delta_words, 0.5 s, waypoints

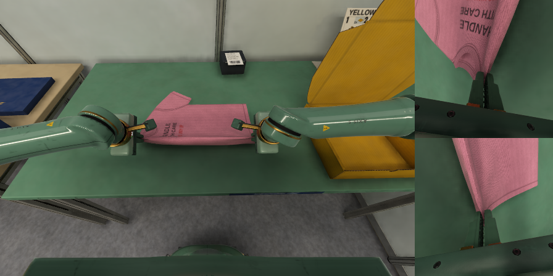R 159 433 314, 1 87 49, -2 -49 87, 5. L -226 434 308, -1 87 49, 2 49 -87, 4. Base. Head 0 54. Camera 502, 0 81 58, 100 0 0

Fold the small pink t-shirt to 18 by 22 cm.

R left 1 down 22 near 38 open 1 L down 22 near 37 open 1 E499500
